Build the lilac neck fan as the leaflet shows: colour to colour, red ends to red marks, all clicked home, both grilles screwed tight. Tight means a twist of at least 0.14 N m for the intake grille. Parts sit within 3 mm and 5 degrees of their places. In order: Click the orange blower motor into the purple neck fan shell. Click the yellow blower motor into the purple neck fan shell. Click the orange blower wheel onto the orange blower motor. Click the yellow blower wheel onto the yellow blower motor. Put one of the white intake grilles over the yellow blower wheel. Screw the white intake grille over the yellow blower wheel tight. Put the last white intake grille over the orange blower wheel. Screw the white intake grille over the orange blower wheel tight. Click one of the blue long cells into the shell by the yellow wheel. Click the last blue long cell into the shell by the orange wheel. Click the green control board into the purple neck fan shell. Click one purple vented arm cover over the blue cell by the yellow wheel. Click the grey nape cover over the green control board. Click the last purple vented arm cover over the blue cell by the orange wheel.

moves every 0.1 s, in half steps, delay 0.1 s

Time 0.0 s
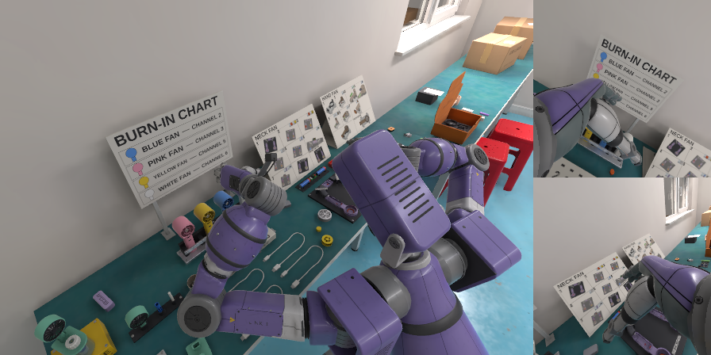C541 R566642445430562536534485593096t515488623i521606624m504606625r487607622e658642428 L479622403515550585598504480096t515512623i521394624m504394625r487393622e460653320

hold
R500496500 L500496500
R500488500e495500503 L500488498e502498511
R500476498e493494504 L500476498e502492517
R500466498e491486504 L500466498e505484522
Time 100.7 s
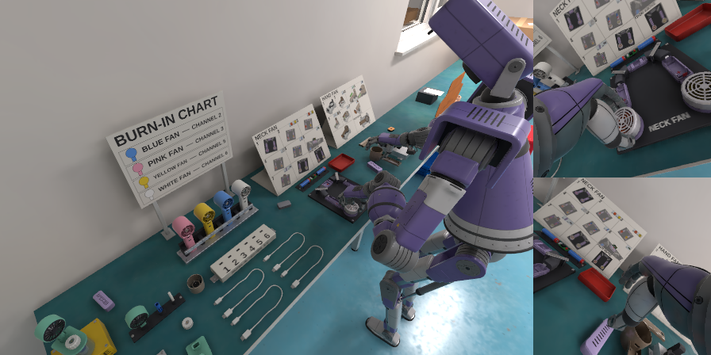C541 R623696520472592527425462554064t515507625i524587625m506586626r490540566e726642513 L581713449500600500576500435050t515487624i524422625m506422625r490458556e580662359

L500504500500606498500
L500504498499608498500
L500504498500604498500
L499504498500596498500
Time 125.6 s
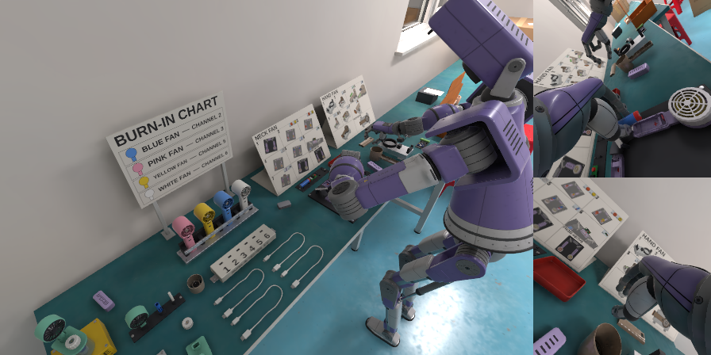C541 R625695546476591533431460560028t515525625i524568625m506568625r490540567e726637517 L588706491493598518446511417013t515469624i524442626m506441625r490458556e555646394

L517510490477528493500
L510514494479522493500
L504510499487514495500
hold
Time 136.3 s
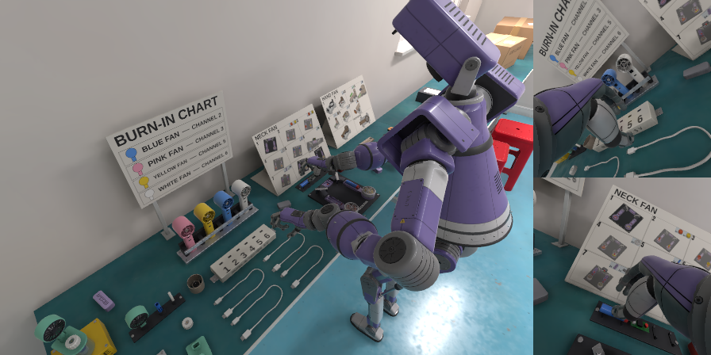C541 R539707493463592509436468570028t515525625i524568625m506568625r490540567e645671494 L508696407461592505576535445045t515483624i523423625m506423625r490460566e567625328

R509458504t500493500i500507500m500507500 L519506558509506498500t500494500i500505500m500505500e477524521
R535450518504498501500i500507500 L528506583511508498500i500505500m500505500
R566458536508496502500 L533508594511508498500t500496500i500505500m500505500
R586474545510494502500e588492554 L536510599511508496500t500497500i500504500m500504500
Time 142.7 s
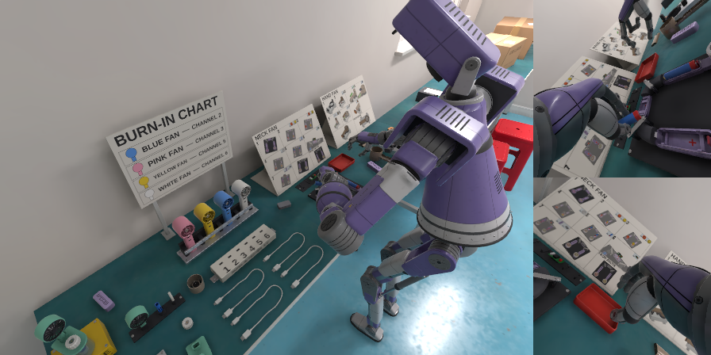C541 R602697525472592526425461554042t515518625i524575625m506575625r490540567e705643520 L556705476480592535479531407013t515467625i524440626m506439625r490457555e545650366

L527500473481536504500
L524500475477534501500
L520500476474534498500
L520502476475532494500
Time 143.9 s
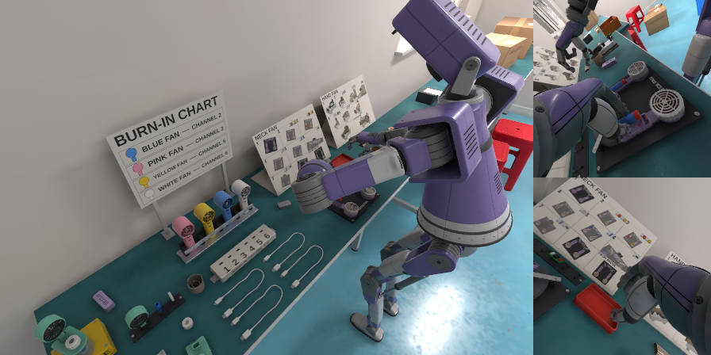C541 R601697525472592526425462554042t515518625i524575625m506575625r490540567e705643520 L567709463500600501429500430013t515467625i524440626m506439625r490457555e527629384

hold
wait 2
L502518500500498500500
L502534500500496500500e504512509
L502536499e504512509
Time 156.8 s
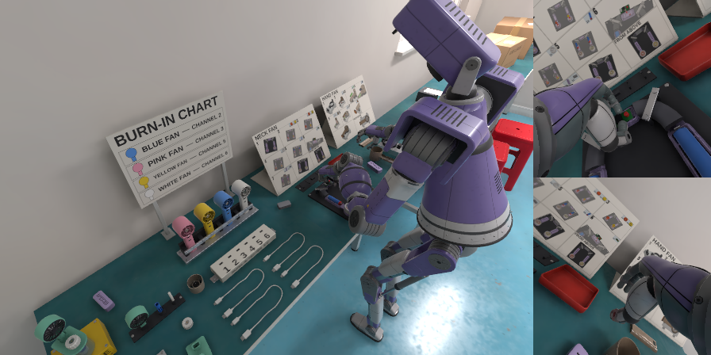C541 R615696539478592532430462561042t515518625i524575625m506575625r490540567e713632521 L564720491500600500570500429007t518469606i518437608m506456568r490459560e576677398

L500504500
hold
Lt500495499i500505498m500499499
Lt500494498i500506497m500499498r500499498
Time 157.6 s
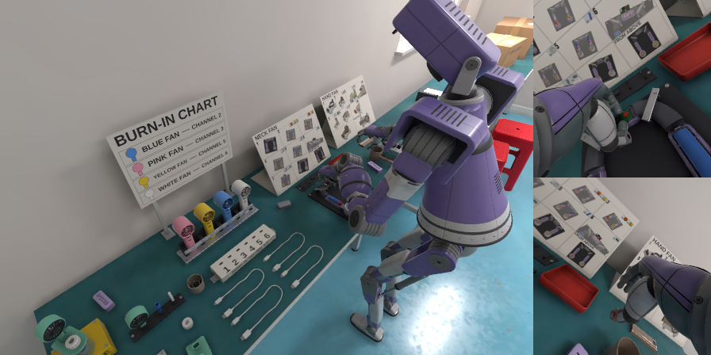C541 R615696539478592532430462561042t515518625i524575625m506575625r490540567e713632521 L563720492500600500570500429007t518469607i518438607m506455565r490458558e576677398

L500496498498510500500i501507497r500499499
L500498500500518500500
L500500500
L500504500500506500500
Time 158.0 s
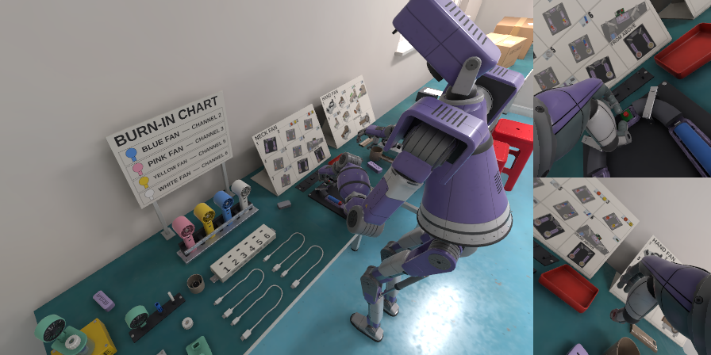C541 R615696539478592532430462561042t515518625i524575625m506575625r490540567e713632521 L563719491500600500564500423007t518468607i518437608m506456563r490457556e575676397

L502504500
L500504500
L500504498
hold
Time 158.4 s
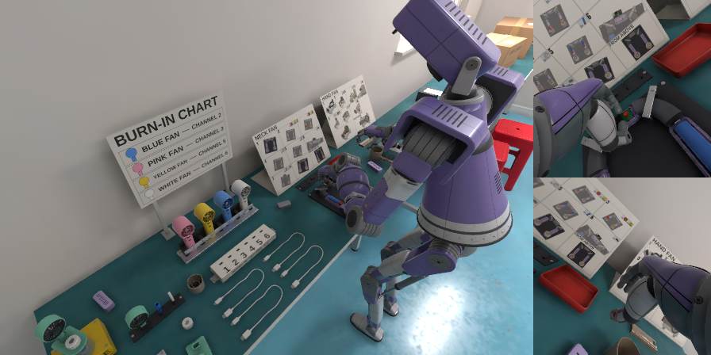C541 R615696539478592532430462561042t515518625i524575625m506575625r490540567e713632521 L563720492500600500563500423007t518468607i518438608m506456563r490456556e574676397

hold
L502504499500500500500t500497499i501503499
Lt500499500i500501500
Lt500501500i500499500
L500502498500502500500t500502500i500498500
L497492497t500503500i500497500
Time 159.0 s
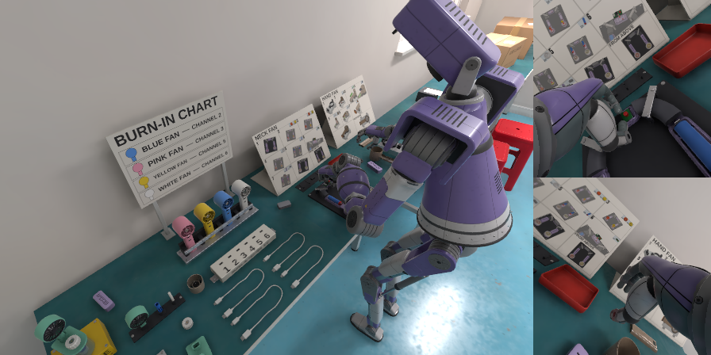C541 R615696539478592532430462561042t515518625i524575625m506575625r490540567e713632521 L564720491500600500563500423007t518468606i518437607m506456563r490457556e574676397

L491480496500500500500t500504500
L490482498500498500500m500500502r500501502
L496492499m500501506r500501505
Lm500502507r500501505
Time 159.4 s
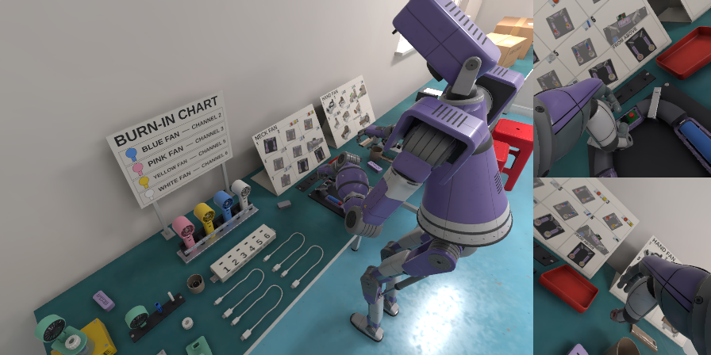C541 R615696539478592532430462561042t515518625i524575625m506575625r490540567e713632521 L562717491500600500563500422012t518472606i518434608m506456564r490457557e573676396

Li500499500m500501507r500501505
Lt500497500i500503500m500500506r500502506
Lt500495500i500505500m500499504
hold
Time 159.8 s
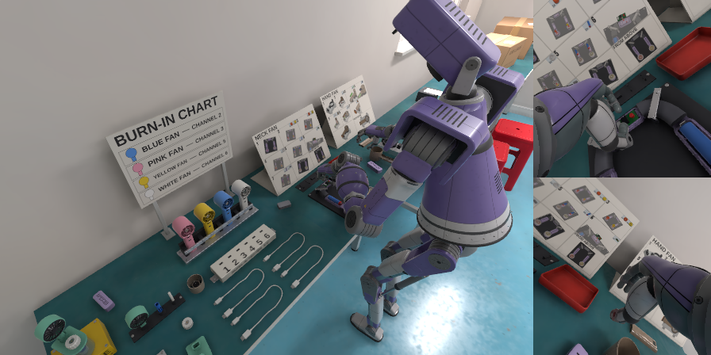C541 R615696539478592532430462561042t515518625i524575625m506575625r490540567e713632521 L562717491500600500563500423012t518472606i518434608m506457572r490459563e573676396

Li501505500
Lt500498500i501505500
Li501505500
Lt500498500i500505500
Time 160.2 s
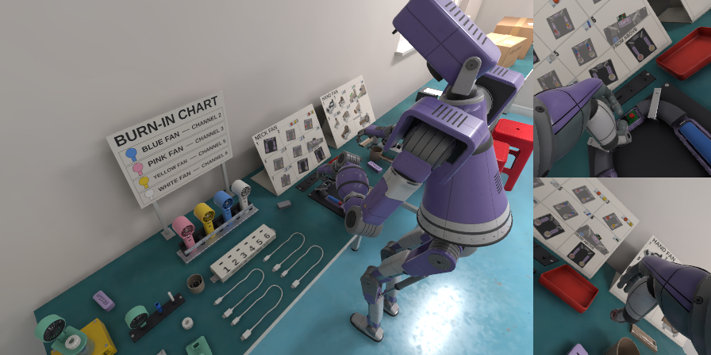C541 R615696539478592532430462561042t515518625i524575625m506575625r490540567e713632521 L562717491500600500563500423003t518467607i519441608m506456574r490460566e573676396

Lt500497500i500505500
Lt500497500i500505500
Lt500497500i501504500
Lt500497500
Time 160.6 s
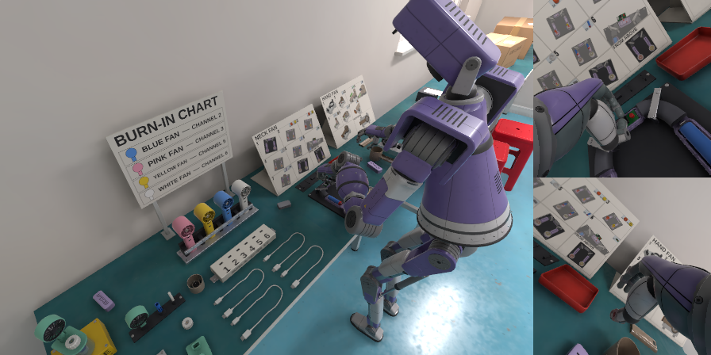C541 R615696539478592532430462561042t515518625i524575625m506575625r490540567e713632521 L562717491500600500563500423000t518464607i519447608m506456574r490460566e573676396

Lt500497500
L500502500t500496500
L500508500t500495500
L500516500t500499499i500501499
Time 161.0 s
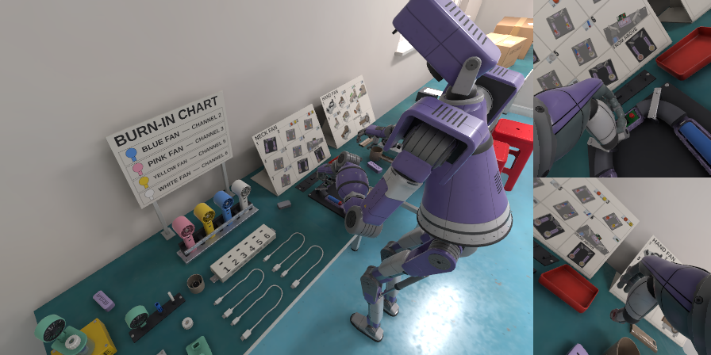C541 R615696539478592532430462561042t515518625i524575625m506575625r490540567e713632521 L562717491500600500563500423000t518461607i520448608m506456574r490460566e573676396

L500520500t500498498i500503498m500500498r500500498
L500522498t501495497i501506497m500500497r500500497
L501522496t502487493i502512493m500500497e497500497
Lt503481488i504517488m500500497r500500497
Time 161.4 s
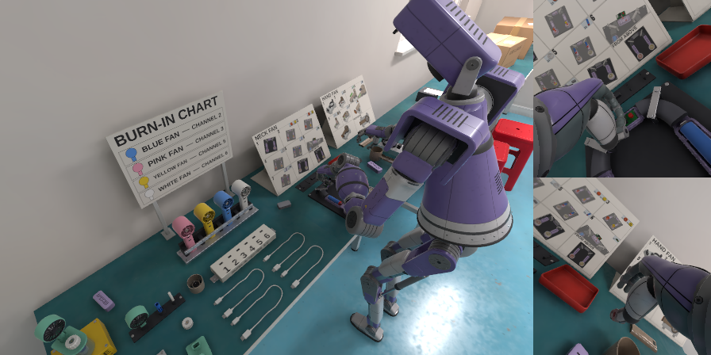C541 R616696539478592532430462561042t515518625i524575625m506575625r490540567e713632521 L562719491500600501563501423000t517460605i520449606m506456573r490460565e573676396

Lt503481488i503517488m500500497r500500497
Lm500500497
L503514495r500500498
L501492494t502490496i502508495m500501500r500499500
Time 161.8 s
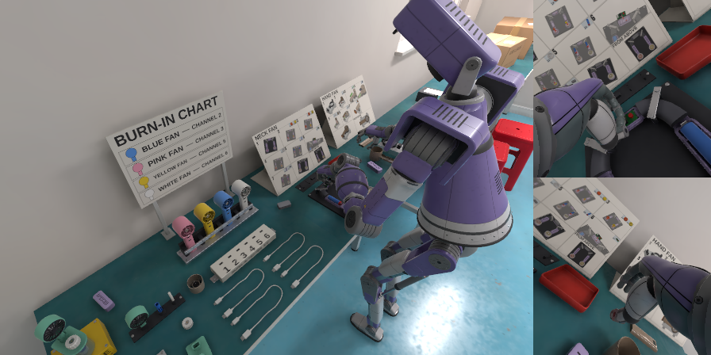C541 R616696539478592532430462561042t515518625i524575625m506575625r490540567e713632521 L562719491500600502563501423000t517460605i520450606m506456569r490460561e572676396

L496468493500500502500t499508501i498489501m500501503r500500503
L467444482510502511500t498521502i497479501m500500505r500500505
L438438467516504518500t497522502i497475501m500499505r500501505
L416452456520504521500t499516502i498482501m500500502
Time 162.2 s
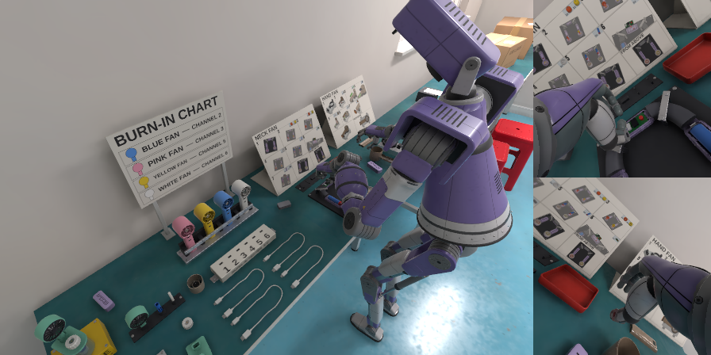C541 R615696539478592532430462561042t515518625i524575625m506575625r490540567e713632521 L558711489496600505563507422010t516471607i518436607m507457572r490460564e571675394

L406468453522504522500t500508499m500500502e458466416
L403478450522504522500t500503499e460460415
L403484450522504522500t500502499e470460419
L410486454520502521500e481464432
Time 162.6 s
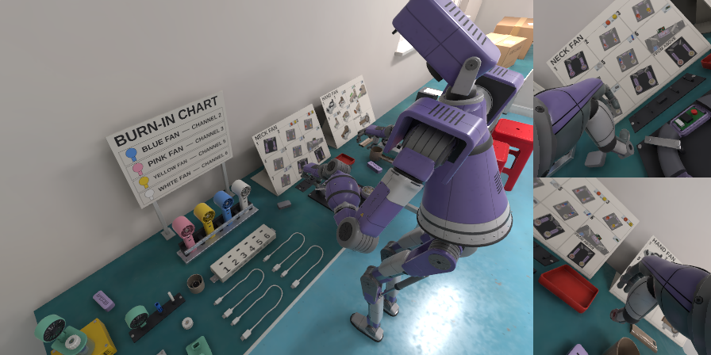C541 R615696539478592532430462561042t515518625i524575625m506575625r490540567e713632521 L538704480481596520558527423028t515483607i516423608m507457574r490460566e562669378

L427490462516502518500
L459494480510502511500
L483500492
hold
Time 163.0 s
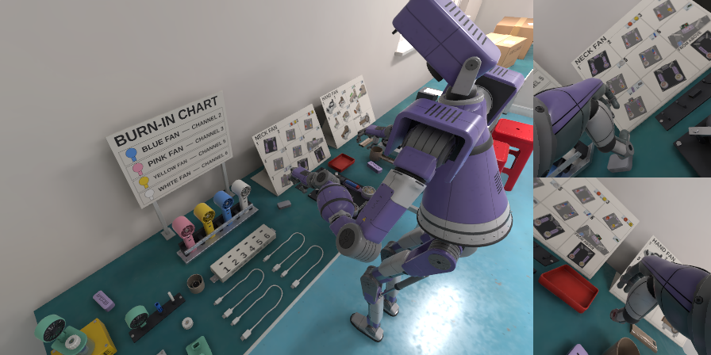C541 R615696539478592532430462561042t515518625i524575625m506575625r490540567e713632521 L525702474472591530553540425028t516483607i516423608m506457575r490460566e559663367

hold
hold
Re506508493
Re513522478
Re518534465
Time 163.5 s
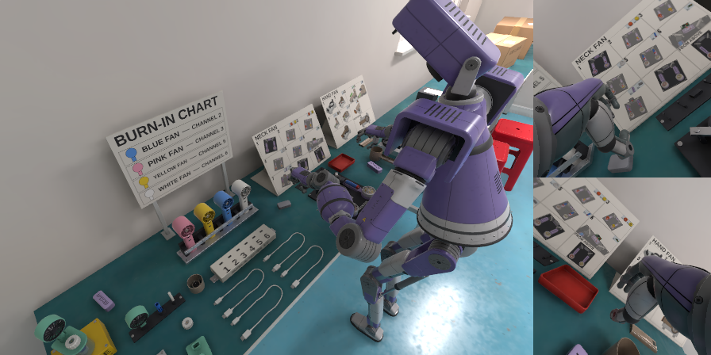C541 R615696539478592532430462561042t515518625i524575625m506575625r490540567e713632520 L525702474472591530553541426028t516483607i516423608m506457575r490460566e559663367

Re518540457 L500498500
R500500500e517544453
Re515550446
Re512554439
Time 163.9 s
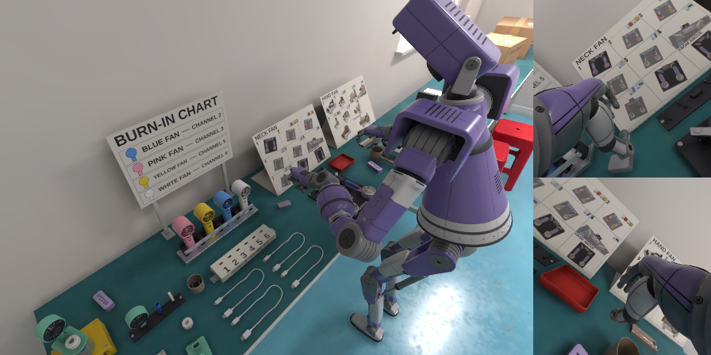C541 R615696539478592532430463561042t515518625i524575625m506575625r490540567e716640512 L525702474472591530553541426028t516483607i516423608m506457575r490460566e559663367

Re508558430
Re502558429
Re495560423
Re488558421
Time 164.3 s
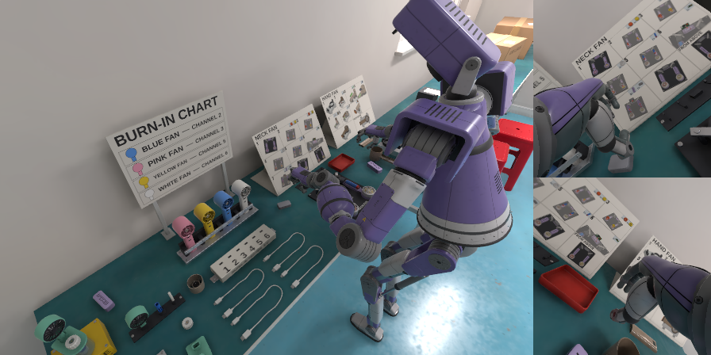C541 R615696539478592532430463561042t515518625i524575625m506575625r490540567e718651499 L525702474472591530553540426028t516483607i516423608m506457575r490460566e559663367

Re481556422
Re474554420
Re467552420
Re460544425
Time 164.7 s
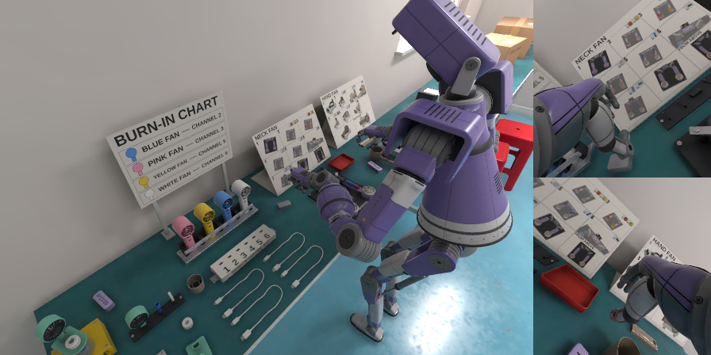C541 R615696539478592532430463561042t515518625i524575625m506575625r490540567e714662484 L525702474472591530553540426028t516483607i516423608m506457575r490460566e559663367

R500502500e471530448
Re485514476
hold
hold
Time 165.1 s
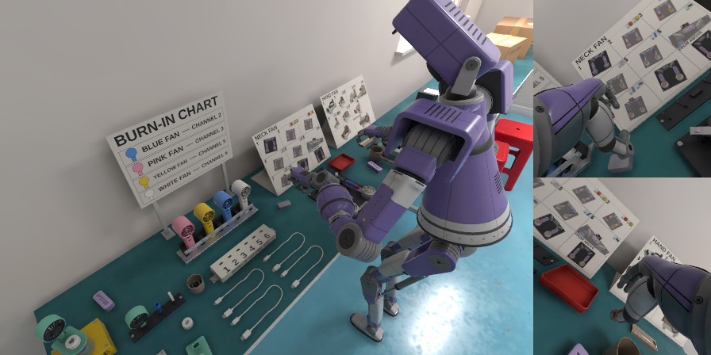C541 R615696539478592532430463561042t515518625i524575625m506575625r490540567e708669473 L525702474472591530553540426028t516483607i516423608m506457575r490460566e559663367

hold
R500476500
R499450504500496498500
R495426513503484495500
R491416522507472489500
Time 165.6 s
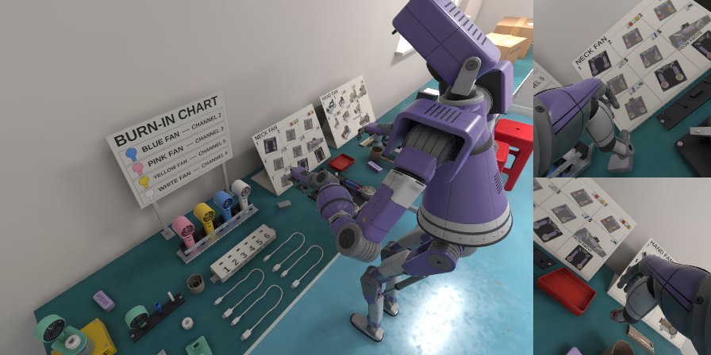C541 R615693539478592532430462561042t515518625i524575625m506575625r490540567e709668476 L525702474472591530553540426028t516483607i516423608m506457575r490460566e559663367

R490410533509464486500
R492410535509462486500
R499412531507464487500
R511414521507464487500
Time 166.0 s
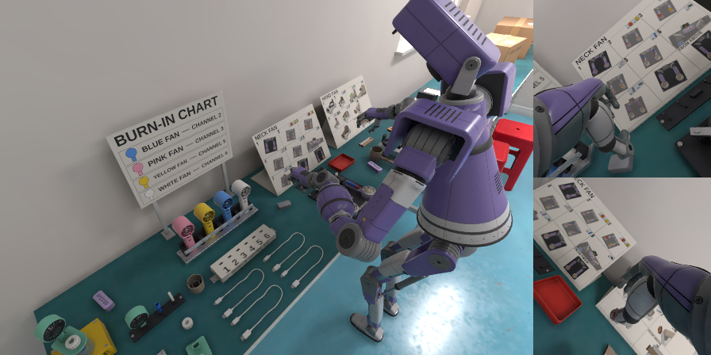C541 R614674545479592532415467540042t515518625i524575625m506575625r490540567e714655499 L525702474472591530553540426028t516483607i516423608m506457575r490460566e559663367

R531436497508464485500
R546464472509462486500
R551506457507462487500
R550542454507462487500
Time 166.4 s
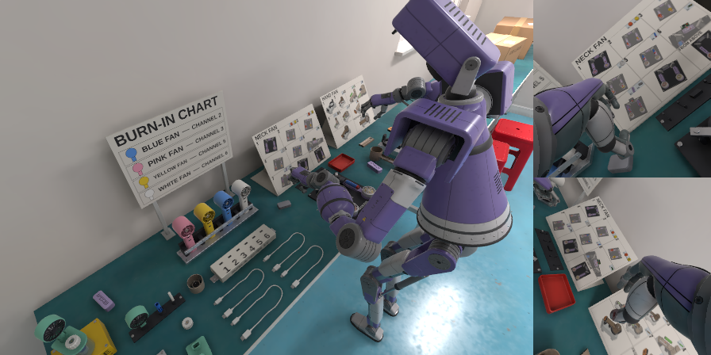C541 R619661545480592533405474515042t515518625i524575625m506575625r490540567e723634509 L525702474472591530553540426028t516483607i516423608m506457575r490460566e559663367

R538570460508464485500
R523584464508464485500
R513592462508464485500
R509592455508464485500e498490510
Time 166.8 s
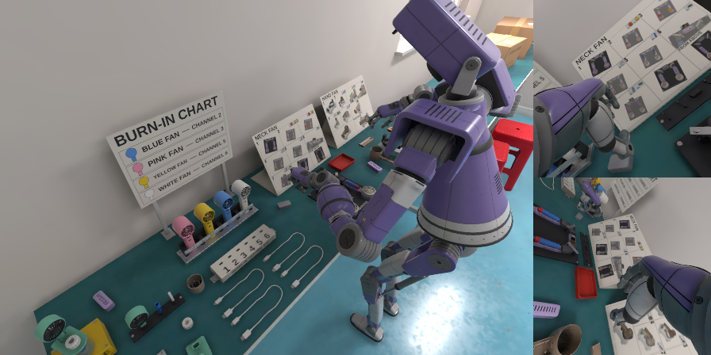C541 R627672537480592532402483488042t515518625i524575625m506575625r490540567e730631503 L525702474472591530553540426028t516483607i516423608m506457575r490460566e559663367

R509590445508464485500
R508588440508464485500
R507578454507470487500
R504564474504474491500
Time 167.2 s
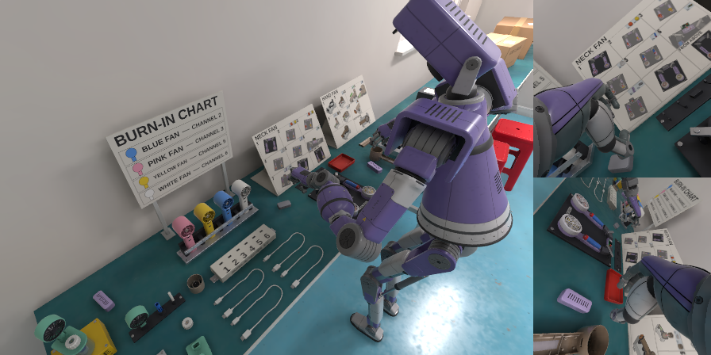C541 R628689527481593533406493466042t515518625i524575625m506575625r490540567e728629505 L525702474472591530553541426028t516483607i516423608m506457575r490460566e559662367

R503540488501484494500
hold
hold
R500498500500500500500
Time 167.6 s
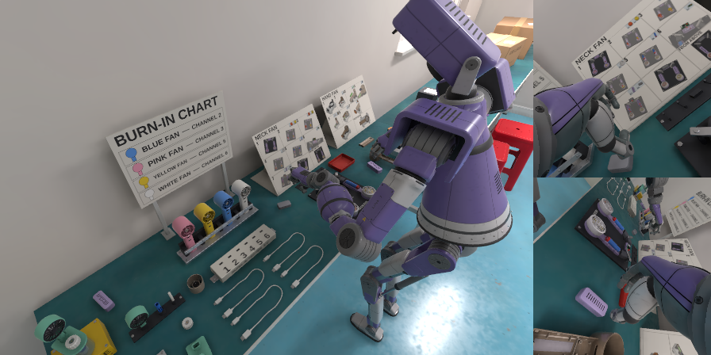C541 R629700523482593533412500452042t515518625i524575625m506575625r490540567e726630509 L525702474472591530553540426028t516483607i516423608m506457575r490460566e559662367

R500504500
R500530500
R500560498
R500574498
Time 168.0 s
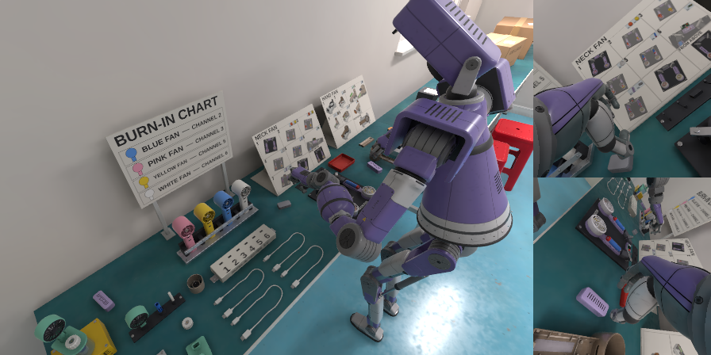C541 R629701523482593533412500452042t515518625i524575625m506575625r490540567e726631508 L525702474472591530553540426028t516483607i516423608m506457575r490460566e559662367

R500574498
R500562500
R500544500
R500520500
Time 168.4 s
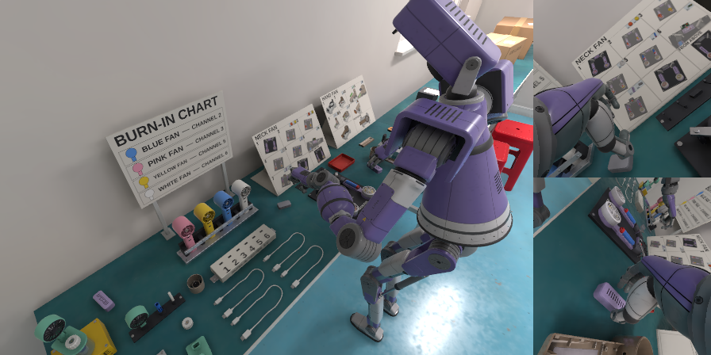C541 R629716522482593533412500452042t515518625i524575625m506575625r490540567e723641505 L525702474472591530553540426028t516483607i516423608m506457575r490460566e559662367

hold
R500500500
hold
Rt500505500i500497500m500497500
Rt500507500i500495500m500495500
Ri500495500m500495500
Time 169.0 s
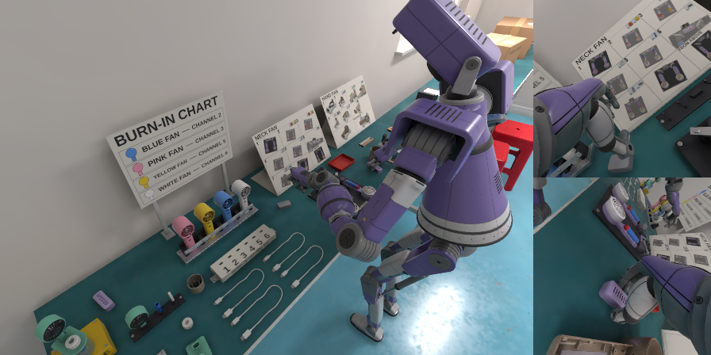C541 R629720522482593533412500452041t515519625i524575625m506575625r490540567e722642504 L525702474472591530553540426028t516483607i516423608m506457575r490460566e559662367

Rt500505500i500495500m500495500
Rt500505500i500495500m500495500
Rt500505500i500495500m500495500
Rt500507498i499497499m500497499r500500499
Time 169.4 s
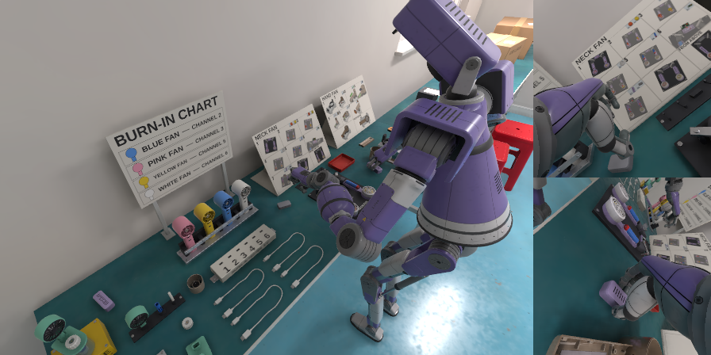C541 R629720522482593533412500452029t515525625i524569626m506569626r490540567e722642504 L525702474472591530553540426028t516483607i516423608m506457575r490460566e559662367

Rt502522493i498491497m499491496r500500497
Rt504535486i498484495m499485493
Rt504537484i498482494m499482492r500500497
R500496500i498480494m499481492r500500497
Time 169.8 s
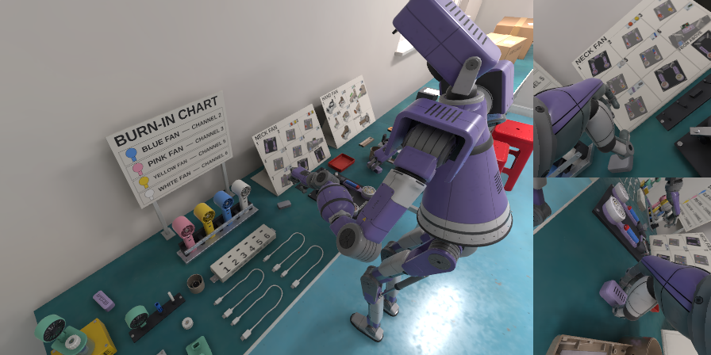C541 R629720522482593533412500452026t515527624i523568625m506568625r490540565e722642504 L525702474472591530553540426028t516483607i516423608m506457575r490460566e559662367

R500474500r500500497
R498448500r500500497e512472511
R492422492495494505500r500500497e513450526
R480412481490488508500e506444536
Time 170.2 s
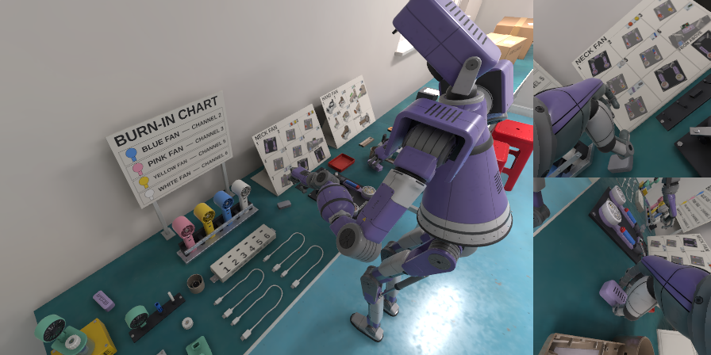C541 R629714522482593533412500452025t515528624i524568625m505568625r490540561e723639505 L525702474472591530553540426028t516483607i516423608m506457575r490460566e559663367

R458424459490484508500r500501497
R436446440490484506500
R423468426495484505500
R419486424500486502500r500501499
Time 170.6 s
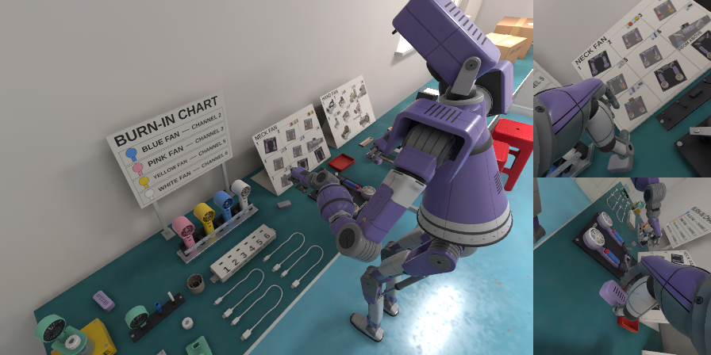C541 R623700516475593526417493445025t515528624i524568625m505568625r490541558e722636510 L525702474472591530553540426028t516483607i516423608m506457575r490460566e559663367

R420496420502486500500
R418502419502486500500
R422512422504488499500
R425524427507488496500e409580458
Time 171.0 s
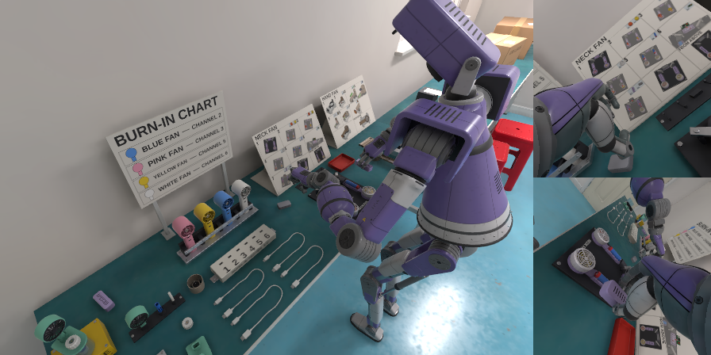C541 R606698500472593523423492437025t515528624i524568625m505568625r490542556e708655505 L525702474472591530553540426028t516483607i516423608m506457575r490460566e559663367

R445544446510490494500
R470556468510492494500
R492542490
R499518498
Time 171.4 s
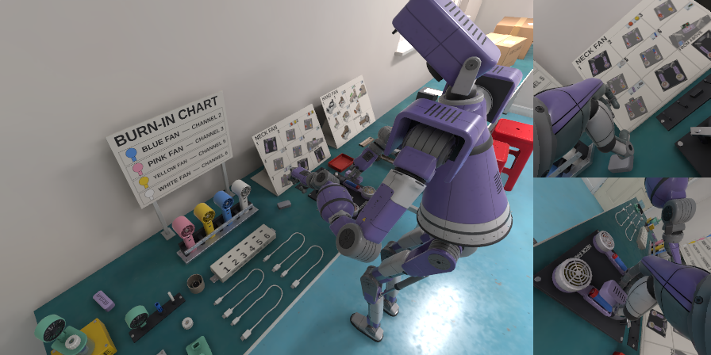C541 R592706487474593526428499430025t515528624i524568625m505568625r490542556e694668498 L525702474472591530553540426028t516483607i516423608m506457575r490460566e559663367

hold
hold
R504518501500496500500
R506534501
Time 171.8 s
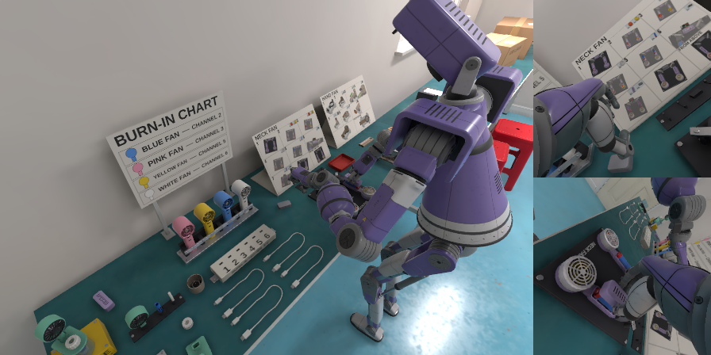C541 R592708487474593527429500430025t515528624i524568625m505568625r490542556e693668498 L525702474472591530553540426028t516483607i516423608m506457575r490460566e559663367

R504534501500496500500
R502522500
R500510500
hold
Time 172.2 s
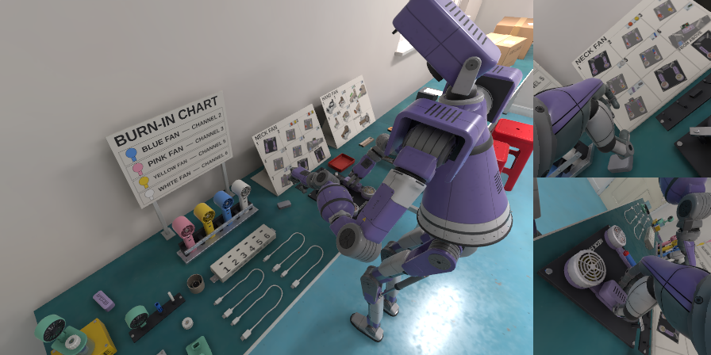C541 R593714487473593526430500428025t515528624i524568625m505568625r490542556e694668498 L525702474472591530553540426028t516483607i516423608m506457575r490460566e559663367

hold
R500506500
R500514500
R500518500
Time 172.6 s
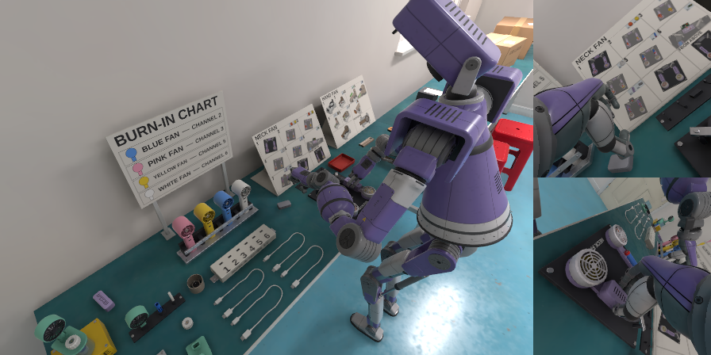C541 R593714487473593526430500428025t515528624i524568625m505568625r490542556e694668497 L525702474472591530553540426028t516483607i516423608m506457575r490460566e559663367

R500524500
hold
hold
R501512502
